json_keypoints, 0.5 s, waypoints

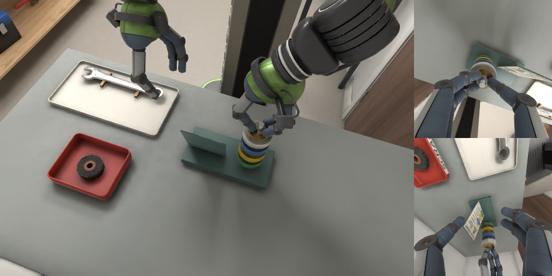R 536 -271 185, 12 27 -96, -91 42 0, 63, tips 0 -41 146, 12 40 146, -12 39 146. L 614 -84 162, 0 2 -100, 4 -100 -2, 11, tips 0 16 144, 12 -11 145, -12 -13 146. Base. Camera 922 -186 596, -53 1 -85, -7 100 5
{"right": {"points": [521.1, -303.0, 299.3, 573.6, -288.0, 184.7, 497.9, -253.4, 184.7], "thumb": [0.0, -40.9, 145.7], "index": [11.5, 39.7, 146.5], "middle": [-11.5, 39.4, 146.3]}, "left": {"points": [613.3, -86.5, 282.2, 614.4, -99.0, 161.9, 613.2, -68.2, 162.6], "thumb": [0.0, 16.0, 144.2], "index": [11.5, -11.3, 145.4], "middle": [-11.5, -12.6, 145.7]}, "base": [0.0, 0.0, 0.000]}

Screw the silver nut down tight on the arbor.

{"right": {"points": [521.0, -302.6, 299.4, 573.8, -287.8, 184.8, 497.7, -253.0, 184.8], "thumb": [0.0, -40.8, 145.8], "index": [11.5, 40.0, 146.5], "middle": [-11.5, 38.8, 146.3]}, "left": {"points": [607.0, -80.7, 283.1, 601.9, -86.0, 162.9, 621.1, -80.2, 163.5], "thumb": [0.0, 10.2, 142.4], "index": [11.5, -8.5, 144.4], "middle": [-11.5, -9.3, 144.8]}}
